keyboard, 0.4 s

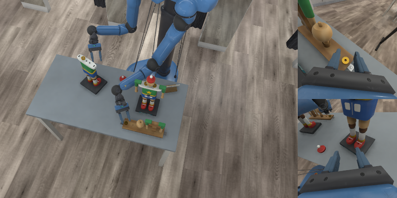R -318 1513 1079, 16 56 -82, -98 0 -19, 50. L -79 1570 611, 29 56 -78, -93 0 -36, 42. Base. Camera 1637, 5 89 45, 100 -5 0

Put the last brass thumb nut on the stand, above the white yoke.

L> f14
